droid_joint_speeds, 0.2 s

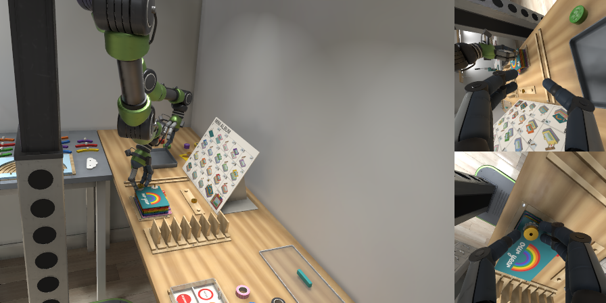R joints -66 21 54 19 -109 29, 226 184 872, 0 1 -100, 80 60 1, 30, tips 0 -24 145, 12 23 147, -12 23 147. L joints 39 29 45 2 -94 -163, 400 435 949, -52 -69 -50, 24 45 -86, 40, tips 0 29 146, 12 -28 147, -12 -28 147. Torso joints 822. Base. Camera -83 -1160 1629, 41 82 -39, 91 -40 12

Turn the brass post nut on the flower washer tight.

[-0.28, 0.08, -0.12, -1.20, -0.15, -1.81, 0.76, 0.000, 0.000, 0.000, 0.000, 0.000, 0.000, 0.000, 0.000, 0.000, 0.00, 0.00, 0.01, 0.00, 0.00, 0.00, 0.68, 0.000, 0.000, 0.000, 0.000, 0.000, 0.000, 0.000, 0.000, 0.000, 0.000, 0.000, 0.000, 0.00]
